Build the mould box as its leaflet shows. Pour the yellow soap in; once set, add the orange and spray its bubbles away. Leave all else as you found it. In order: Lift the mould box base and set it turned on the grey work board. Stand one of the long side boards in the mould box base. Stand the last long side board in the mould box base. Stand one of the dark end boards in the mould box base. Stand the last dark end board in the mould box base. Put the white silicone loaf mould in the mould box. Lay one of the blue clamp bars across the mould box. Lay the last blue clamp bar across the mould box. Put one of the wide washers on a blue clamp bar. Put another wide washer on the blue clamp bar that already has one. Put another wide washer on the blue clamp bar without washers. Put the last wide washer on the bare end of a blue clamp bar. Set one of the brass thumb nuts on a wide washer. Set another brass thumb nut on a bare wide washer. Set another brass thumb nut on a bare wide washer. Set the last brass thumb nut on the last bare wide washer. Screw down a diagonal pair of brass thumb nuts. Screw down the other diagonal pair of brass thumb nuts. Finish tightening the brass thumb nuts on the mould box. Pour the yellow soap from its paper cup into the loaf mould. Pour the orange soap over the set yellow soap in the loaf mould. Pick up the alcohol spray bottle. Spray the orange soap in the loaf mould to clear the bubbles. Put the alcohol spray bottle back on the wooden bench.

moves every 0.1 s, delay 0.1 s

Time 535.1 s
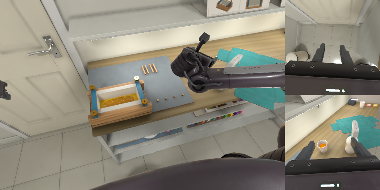C554 R569599379563534570575500433096e607555304 L374603322465587534592526528039e372535230 E484554

hold
hold
hold
hold
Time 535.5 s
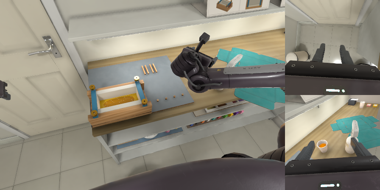C554 R569599379563534570575500433096e607555304 L374603322465587534592526528039e372535230 E484554

hold
hold
hold
hold
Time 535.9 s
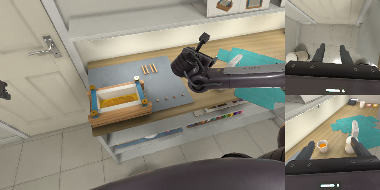C554 R569599379563534570575500433096e607555304 L374603322465587534592526528039e372535230 E484554

hold
hold
hold
hold
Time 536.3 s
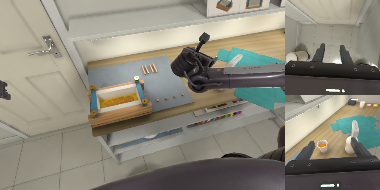C554 R569599379563534570575500433096e607555304 L374603322465587534592526528039e372535230 E484554

hold
hold
hold
hold
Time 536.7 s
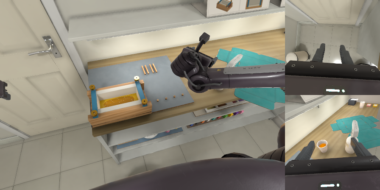C554 R569599379563534570575500433096e607555304 L374603322465587534592526528039e372535230 E484554

hold
hold
hold
hold
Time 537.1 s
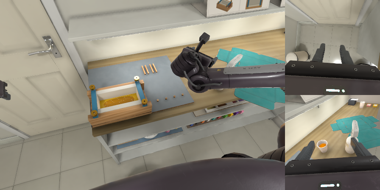C554 R569599379563534570575500433096e607555304 L374603322465587534592526528039e372535230 E484554

hold
hold
hold
hold
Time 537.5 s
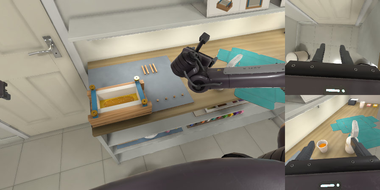C554 R569599379563534570575500433096e607555304 L374603322465587534592526528039e372535230 E484554

hold
hold
hold
hold
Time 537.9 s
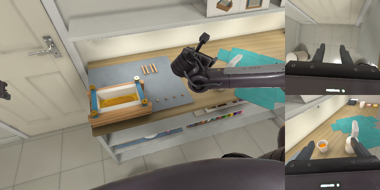C554 R569599379563534570575500433096e607555304 L374603322465587534592526528039e372535230 E484554

hold
hold
hold
hold
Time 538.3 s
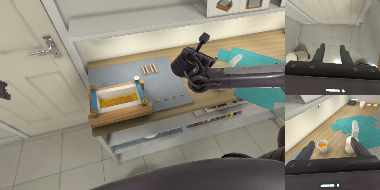C554 R569599379563534570575500433096e607555304 L374603322465587534592526528039e372535230 E484554

hold
hold
hold
hold
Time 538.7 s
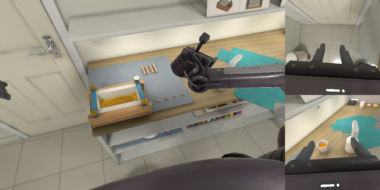C554 R569599379563534570575500433096e607555304 L374603322465587534592526528039e372535230 E484554

hold
hold
hold
hold
